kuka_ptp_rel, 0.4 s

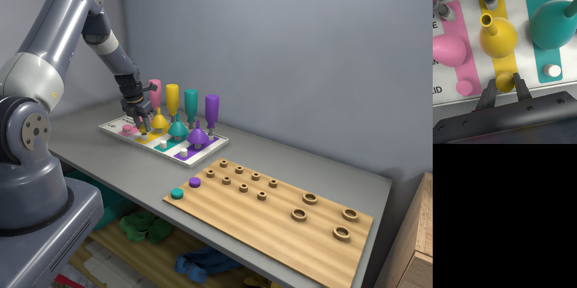R joints -3 61 72 -10 33 -150, 644 8 828, 25 -8 -97, -33 -94 0, 35. Torso joints 535. Base. Camera -334 -432 1326, 87 14 -47, 18 -98 4

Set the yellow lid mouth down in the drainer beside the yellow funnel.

PTP_REL {A1 0.05, A2 1.21, A3 0.07, A4 -0.33, A5 -1.26, A6 0.35}
GRIP(33.1)
